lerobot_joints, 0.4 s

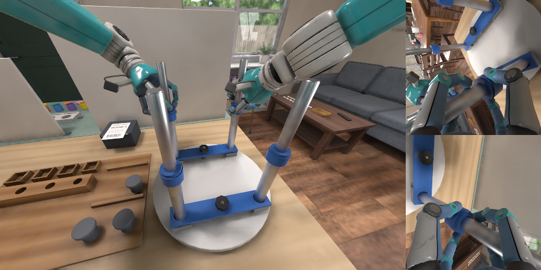R joints 88 53 -111 114 18 -46 150, 538 -163 1015, 72 24 -65, 67 -52 54, 31, tips 0 -33 123, 12 0 117, 0 12 117, -33 0 123. L joints 89 14 -125 32 5 82 106, 506 26 1014, -46 -60 -65, -28 79 -54, 28, tips 0 31 123, 12 0 116, 0 -11 116, -34 0 123. Torso joints 562. Base. Head -8 36. Camera 163 -12 1172, 80 -11 -59, -14 -99 0
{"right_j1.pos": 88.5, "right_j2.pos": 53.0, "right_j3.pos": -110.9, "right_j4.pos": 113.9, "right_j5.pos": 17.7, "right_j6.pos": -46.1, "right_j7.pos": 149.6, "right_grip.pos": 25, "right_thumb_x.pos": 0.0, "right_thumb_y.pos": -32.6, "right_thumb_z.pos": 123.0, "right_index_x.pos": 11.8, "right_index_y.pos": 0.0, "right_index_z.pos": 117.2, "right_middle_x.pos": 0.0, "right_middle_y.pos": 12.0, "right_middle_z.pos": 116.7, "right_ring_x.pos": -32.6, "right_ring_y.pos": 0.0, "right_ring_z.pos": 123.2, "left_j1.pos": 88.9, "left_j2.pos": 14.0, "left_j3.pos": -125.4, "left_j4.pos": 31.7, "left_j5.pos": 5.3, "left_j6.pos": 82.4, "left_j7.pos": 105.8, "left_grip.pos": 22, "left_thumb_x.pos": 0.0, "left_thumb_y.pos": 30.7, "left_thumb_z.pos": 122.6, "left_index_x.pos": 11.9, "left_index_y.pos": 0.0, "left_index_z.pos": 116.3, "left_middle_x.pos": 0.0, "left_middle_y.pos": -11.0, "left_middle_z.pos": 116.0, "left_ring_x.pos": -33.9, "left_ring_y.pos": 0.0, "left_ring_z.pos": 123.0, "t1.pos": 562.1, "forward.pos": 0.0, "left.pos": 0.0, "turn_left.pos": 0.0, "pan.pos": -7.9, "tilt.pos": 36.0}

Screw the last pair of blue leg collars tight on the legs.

{"right_j1.pos": 89.0, "right_j2.pos": 54.7, "right_j3.pos": -111.9, "right_j4.pos": 113.2, "right_j5.pos": 16.5, "right_j6.pos": -39.7, "right_j7.pos": 146.4, "right_grip.pos": 34, "right_thumb_x.pos": 0.0, "right_thumb_y.pos": -39.3, "right_thumb_z.pos": 123.3, "right_index_x.pos": 21.2, "right_index_y.pos": 0.0, "right_index_z.pos": 119.3, "right_middle_x.pos": 0.0, "right_middle_y.pos": 21.4, "right_middle_z.pos": 118.8, "right_ring_x.pos": -39.1, "right_ring_y.pos": 0.0, "right_ring_z.pos": 123.5, "left_j1.pos": 90.8, "left_j2.pos": 19.9, "left_j3.pos": -122.5, "left_j4.pos": 43.8, "left_j5.pos": 3.9, "left_j6.pos": 72.4, "left_j7.pos": 109.5, "left_grip.pos": 32, "left_thumb_x.pos": 0.0, "left_thumb_y.pos": 37.4, "left_thumb_z.pos": 122.8, "left_index_x.pos": 21.4, "left_index_y.pos": 0.0, "left_index_z.pos": 118.4, "left_middle_x.pos": 0.0, "left_middle_y.pos": -20.4, "left_middle_z.pos": 118.1, "left_ring_x.pos": -40.2, "left_ring_y.pos": 0.0, "left_ring_z.pos": 123.3, "t1.pos": 561.7, "forward.pos": 0.0, "left.pos": 0.0, "turn_left.pos": 0.0, "pan.pos": -7.9, "tilt.pos": 36.0}
